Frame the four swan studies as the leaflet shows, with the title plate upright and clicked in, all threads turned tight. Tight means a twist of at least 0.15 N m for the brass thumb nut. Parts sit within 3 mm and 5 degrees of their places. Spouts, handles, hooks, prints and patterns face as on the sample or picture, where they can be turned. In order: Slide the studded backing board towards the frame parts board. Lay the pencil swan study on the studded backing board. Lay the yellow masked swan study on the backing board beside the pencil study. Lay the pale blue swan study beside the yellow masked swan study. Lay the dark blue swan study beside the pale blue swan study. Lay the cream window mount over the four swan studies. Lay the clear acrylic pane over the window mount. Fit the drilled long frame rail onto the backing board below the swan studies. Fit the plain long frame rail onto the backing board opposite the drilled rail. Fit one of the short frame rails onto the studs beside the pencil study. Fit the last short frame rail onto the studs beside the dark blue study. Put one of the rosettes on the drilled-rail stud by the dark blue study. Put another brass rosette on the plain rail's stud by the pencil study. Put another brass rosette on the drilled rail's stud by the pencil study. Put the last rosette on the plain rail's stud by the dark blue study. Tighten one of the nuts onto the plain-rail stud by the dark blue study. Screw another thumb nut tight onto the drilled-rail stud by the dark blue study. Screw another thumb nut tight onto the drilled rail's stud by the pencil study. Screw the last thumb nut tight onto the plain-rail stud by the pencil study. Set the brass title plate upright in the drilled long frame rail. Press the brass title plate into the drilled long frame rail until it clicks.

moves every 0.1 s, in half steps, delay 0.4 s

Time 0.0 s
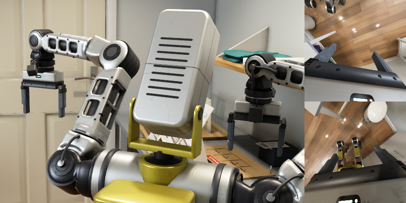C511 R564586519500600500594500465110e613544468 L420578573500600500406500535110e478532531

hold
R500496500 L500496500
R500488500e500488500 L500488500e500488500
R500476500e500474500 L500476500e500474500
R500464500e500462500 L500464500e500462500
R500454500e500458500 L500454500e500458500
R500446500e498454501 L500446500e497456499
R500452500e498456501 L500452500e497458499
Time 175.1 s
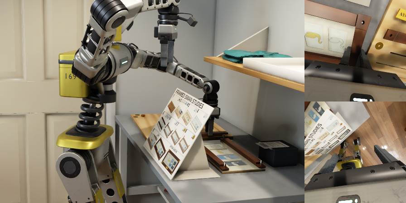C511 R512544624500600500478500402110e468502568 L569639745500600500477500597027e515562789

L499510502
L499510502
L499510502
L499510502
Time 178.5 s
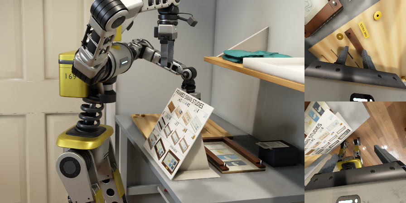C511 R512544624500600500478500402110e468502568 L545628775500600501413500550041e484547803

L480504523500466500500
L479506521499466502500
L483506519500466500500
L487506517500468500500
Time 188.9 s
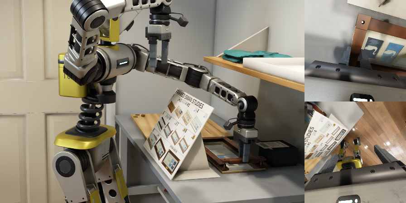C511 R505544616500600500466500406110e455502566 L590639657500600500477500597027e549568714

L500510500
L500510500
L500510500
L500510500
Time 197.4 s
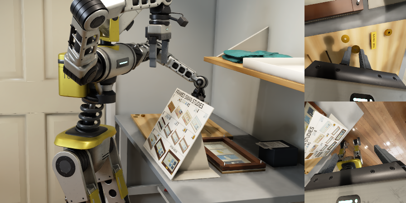C511 R505544616500600500466500406110e455502566 L553637768483598489404486523024e503549797

L539498398486530496500
L537500397487532495500
L538498395488532493500
L540498396488532493500
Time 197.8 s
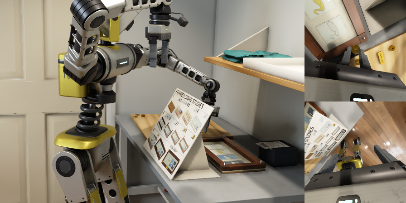C511 R505544616500600500467500406110e455502566 L561637745479596483412488546024e516556790

L539498398489532491500
L535498397490532489500
L533498396491532488500
L531498395491532488500e546508418
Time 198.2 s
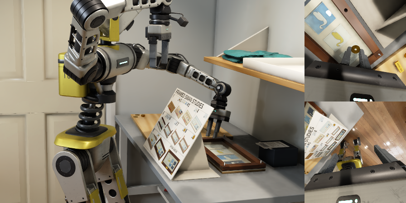C511 R505544616500600500466500406110e455502566 L569637722478595479425497566024e529562778

L529500394495530485500
L525500394498530483500
L518500395501530482500
L508500396506528482500
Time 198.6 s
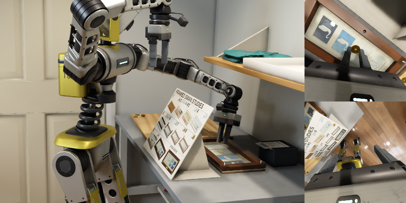C511 R505544616500600500466500406110e455502566 L577636700479595477443507582024e540567763

L497502398511526481500
L483504411518520481500
L473502428522512483500
L473502452518506485500
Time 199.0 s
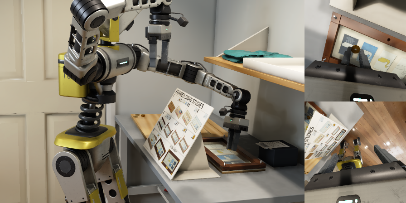C511 R505544616500600500466500406110e455502566 L583636677485597480465514593024e547568743

L479502472512504491500
L488502488506502497500
hold
hold
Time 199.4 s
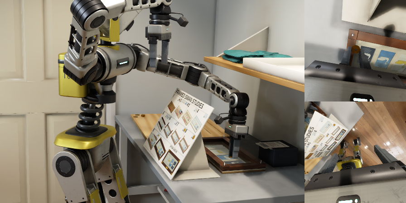C511 R505544616500600500466500406110e455502566 L580637658496600494481505598024e550567724

hold
hold
hold
hold
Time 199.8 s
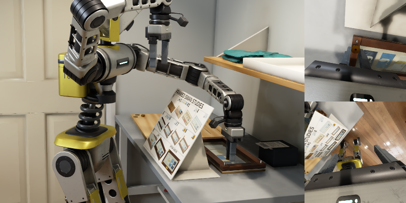C511 R505544616500600500466500406110e455502566 L577637654500600500483500599024e550566719

hold
L483504497
L470506496
L477512496
L491516499
L498516499
L500512500
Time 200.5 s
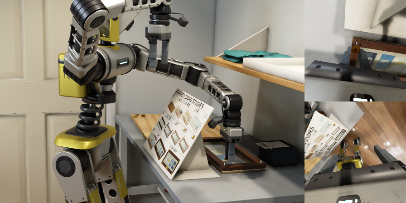C511 R505544616500600500466500406110e455502566 L574637653500600500483500599024e550566719

L500514500
L500516500
L500510500
L500504500
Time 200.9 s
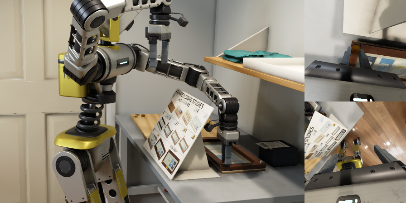C511 R505544616500600500466500406110e455502566 L572640653500600500483500599024e549568719

hold
hold
hold
hold
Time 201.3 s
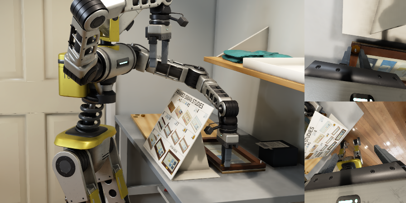C511 R505544616500600500466500406110e455502566 L572643653500600500483500599024e549569719

hold
hold
hold
hold
hold
hold
L500500500500500500511
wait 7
L506492501
L521476503499500502500
L530468513493498505500
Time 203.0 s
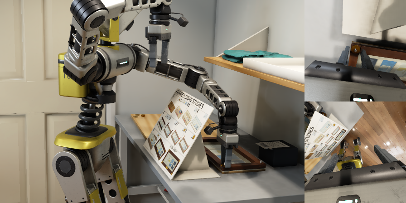C511 R505544616500600500466500406110e455502566 L572643653500600500483500599035e549569719

L529476526483494513500
L522486550475488518504
L513492577475482518500
L502496596481480517500
L492498604487480514500
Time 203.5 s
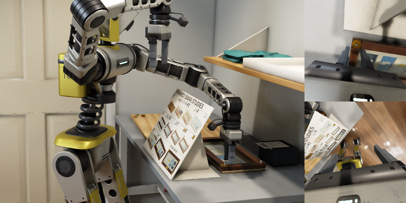C511 R505544616500600500466500406110e455502566 L576639654498600498483502599035e549567720

L487498606494480510500
L485498605497480510500
L482500605498480508500
L479502606499478506500
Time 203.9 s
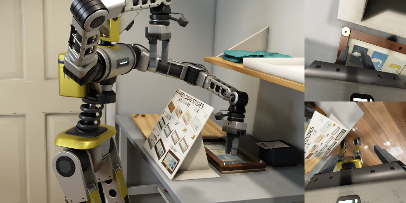C511 R505544616500600500466500406110e455502566 L579637669487597480470515594039e548569740

L478502605500478507500
L479500606500480507500
L477502607503480506500
L475502606504478505500
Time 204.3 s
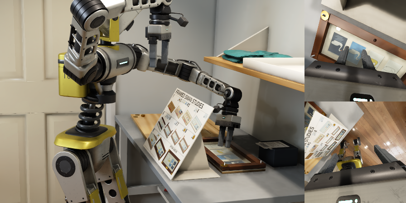C511 R505544616500600500466500406110e455502566 L576636692484595474455516588039e541567762

L475502606504478505500
L475502606504478505500
L475502606504480505500
L475502606506478506500
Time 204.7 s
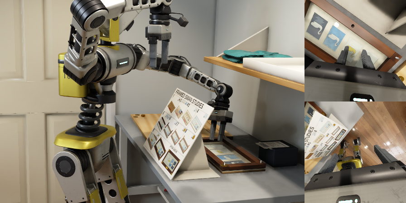C511 R505544616500600500466500406110e455502566 L571637716484595472441514579039e529564778

L472502607507478504500
L471502606507478504500
L471502606508478502500
L472500607508476502500
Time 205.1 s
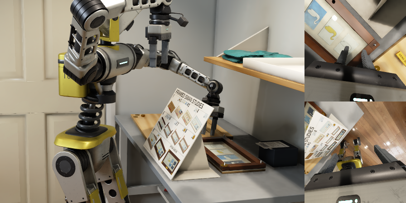C511 R505544616500600500466500406110e455502566 L565637739486595472428509569039e516557789

L472500604508478502500
L474502596508480502500
L477502579506482501500e471488511
L483500557504486500500
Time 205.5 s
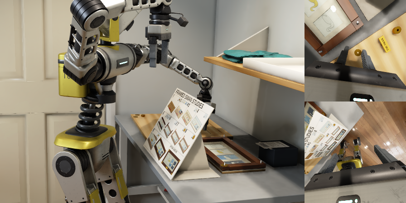C511 R505544616500600500466500406110e455502566 L559637762488596475417504556039e505551796

L490500536502492501500
hold
L499500502502500501500
hold
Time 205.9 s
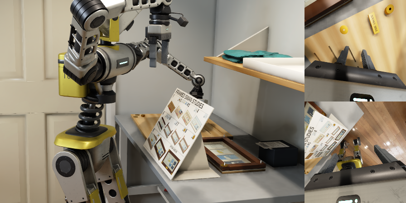C511 R505544616500600500466500406110e455502566 L553637782490597478409500542039e498546798

hold
L500500500 B500500504
B500500516
B500500534
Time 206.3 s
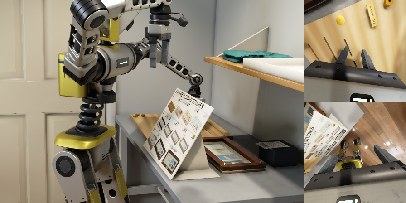C511 R505544616500600500466500406110e455502566 L552637787490597479408500539039e496545799

L498500503 B500500550
R501500503 B500500559
L499502502500498500500 B500500559
B500500553
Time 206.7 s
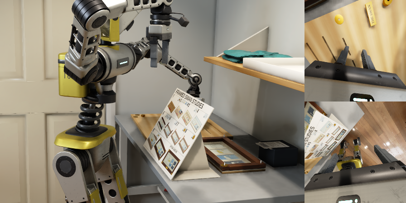C511 R506544617500600500468500405110e457502566 L550637789491597479407499538039e494545799

B500500541
B500500523
L501498499
R500500497 L503498497500502500500
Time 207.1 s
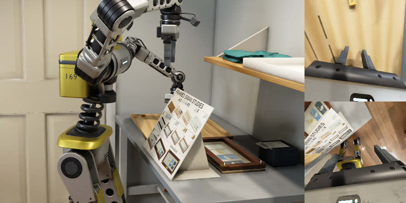C511 R516544628500600500484500401110e475502570 L530637805494597478402499521039e473545806

hold
hold
hold
L489500520501496501500
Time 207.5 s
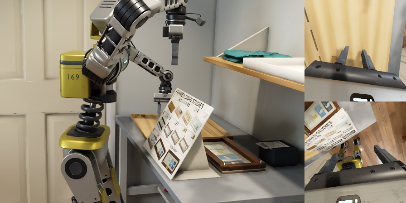C511 R520544634500600500492500400110e484502572 L520637811496597477401499513039e463545807

L476500541504490501500
L459500563507482501500
L449500579507478501500
L446500587508476503500
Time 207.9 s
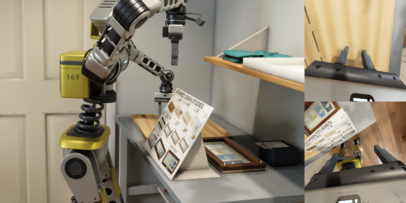C511 R519544633500600500492500400110e483502572 L520637811496597477401499514039e463545807

L443500590510474501500
L443500590510474501500
L440498590511472503500
L439498589513472502500
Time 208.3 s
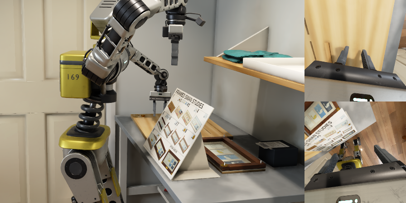C511 R519544633500600500492500400110e483502572 L512637823498598481400498502039e460543807

L440498587513472502500
L443498582513472502500
L450498572513474502500
L461498555511482500500
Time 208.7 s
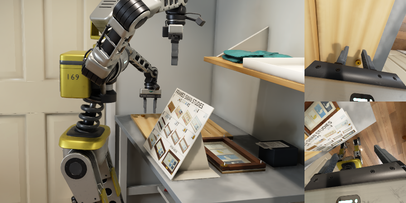C511 R519544633500600500492500400110e483502572 L500637843499599488402497482039e458542807

L476498535506488500500
L487498518503494500500
hold
hold
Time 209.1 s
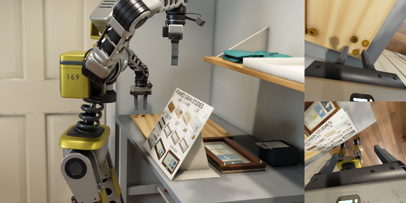C511 R519544633500600500492500400110e483502572 L487637860500600497408499462039e460544807

hold
hold
L501514496
L503528492
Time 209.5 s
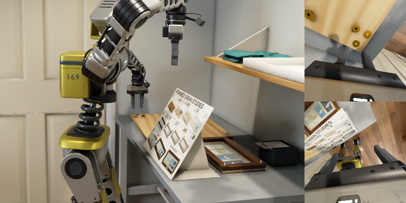C511 R519544633500600500492500400110e483502572 L484636865500600500410500457039e461545807

L503538492
L500538494500498500500
L501530499
L500518500
L500508500
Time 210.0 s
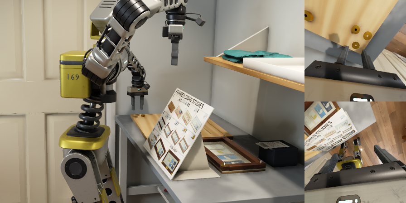C511 R519544633500600500492500400110e483502572 L484639864500600500410500457039e462546807

hold
L500502500
L500502500500500500481
hold
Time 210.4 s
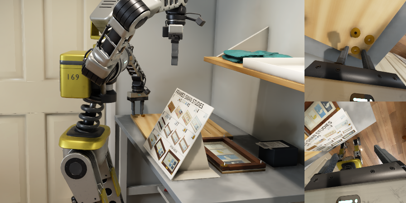C511 R519544633500600500492500400110e483502572 L484646864500600500410500456039e466549807

hold
hold
hold
L501502499500500500493
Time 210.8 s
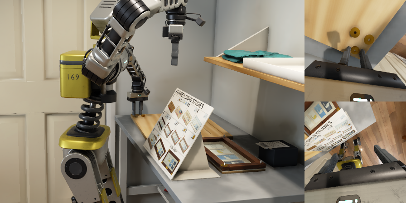C511 R519544633500600500492500400110e483502572 L484646864500600500410500456026e466550807

hold
L500502500
L500502500500500500504
L500498500
L500482500
L503462497e463478500
L511456486
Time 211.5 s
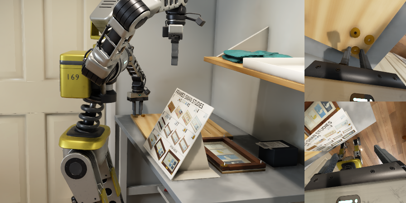C511 R519544633500600500492500400110e483502572 L484646864500600500410500456026e466550807

L527464470
L547478448500502500500
L564490431
L573496423
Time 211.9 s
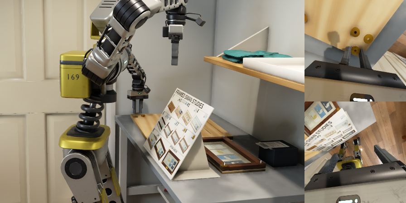C511 R519544633500600500492500400110e483502572 L485642863499600500410499456026e462547807

L573496420
L573498420
L575498420
L575498420
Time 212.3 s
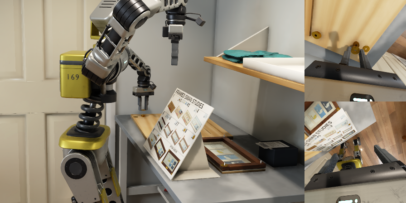C511 R519544633500600500492500400110e483502572 L494636853500600500410500457026e457541807

L574498421
L574500421
L574500421
L574500421499502499500
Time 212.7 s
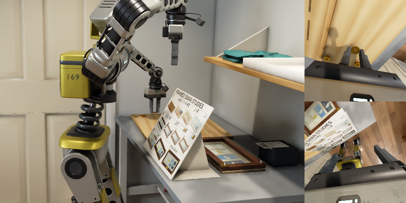C511 R519544633500600500492500400110e483502572 L510636836500600500410500457026e459540807

L575500420
L575500420
L574500421
L574500421
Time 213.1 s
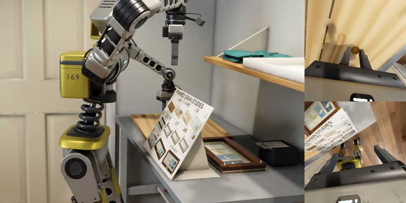C511 R519544633500600500492500400110e483502572 L526636818500600500410500457026e465544807

L574502421
L574502421e574536475
L574502421
L574502421
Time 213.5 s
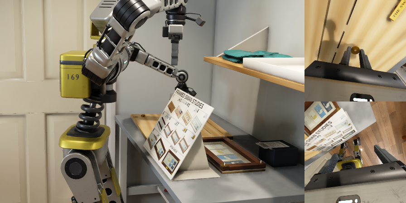C511 R519544633500600500492500400110e483502572 L543635801500600500409500458026e476552806

L573504420
L574502418
L573502420
L567504425
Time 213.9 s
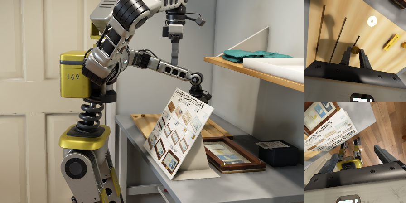C511 R519544633500600500492500400110e483502572 L559636784500600500409500458026e492561801

L558504434
L546502449
L531500466
L514502483500502500500
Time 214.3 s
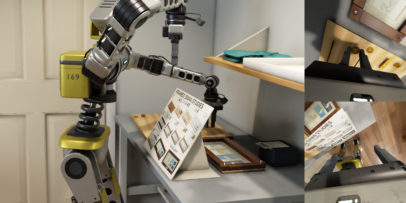C511 R519544633500600500492500400110e483502572 L575636766500600500409500458026e508567790

hold
hold
hold
hold
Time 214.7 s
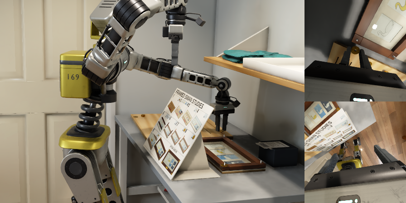C511 R519544633500600500492500400110e483502572 L585637755500600500409500458026e518570779

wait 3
L507500484
L513504470
L510510473
L503516489
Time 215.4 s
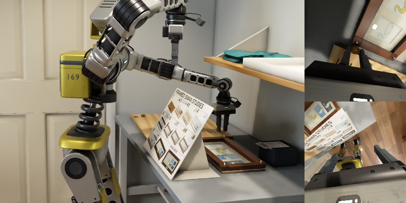C511 R519544633500600500492500400110e483502572 L586637754500600500409500459026e519570779

L501516499
L500514500
L500514500
L500516500
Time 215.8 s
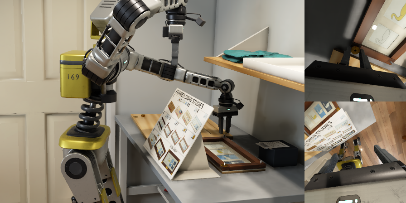C511 R519544633500600500492500400110e483502572 L587639750500600500409500459026e521571776

L500512500
hold
hold
hold
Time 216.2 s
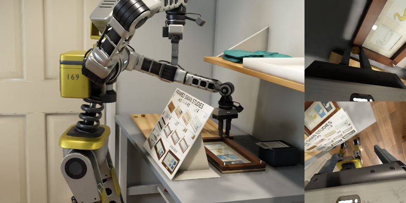C511 R519544633500600500492500400110e483502572 L587642750500600500409500459026e521572775

L500500500500498500510
L500500500500498500509
hold
hold
L497490503
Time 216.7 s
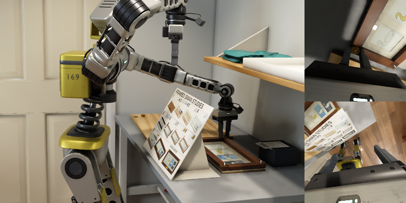C511 R519544633500600500492500400110e483502572 L587643750500600500409500459026e521573774

L496470507
L487460524500496500500
L470464549500492500500
L454470570500488500500
L444472580500488500500
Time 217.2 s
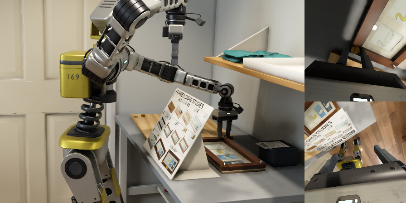C511 R519544633500600500492500400110e483502572 L587642750500600500409500458035e521572775

L440476582499486501504
L437478582499486501500
L436482580500486500500
L432486579500486500500
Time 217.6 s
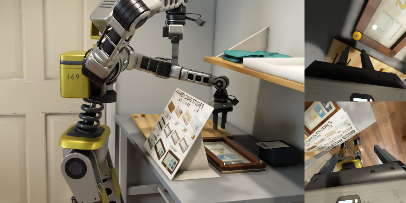C511 R519544633500600500492500400110e483502572 L581634760500600500412500453035e514568784

L429488576501486501500
L427492574501486501500
L426496573500486500500
L425500572499486501500
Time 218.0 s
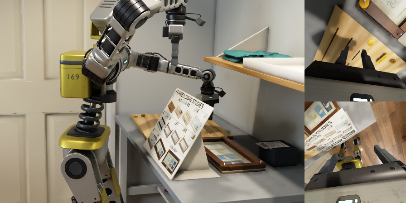C511 R519544633500600500492500400110e483502572 L568630777500600500417500444039e499563797

L422502569499486501500
L420504567500488500500
L419508566500488500500
L419510563500488500500
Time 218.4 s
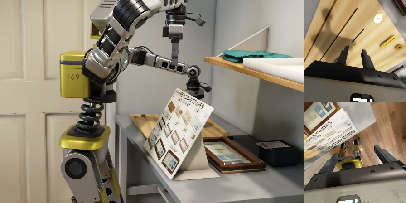C511 R519544633500600500492500400110e483502572 L552628794500600501423501436039e482555805

L418512564500488500500e445468498
L418514564500490500500
L419516563500490500500
L416516563500490503500
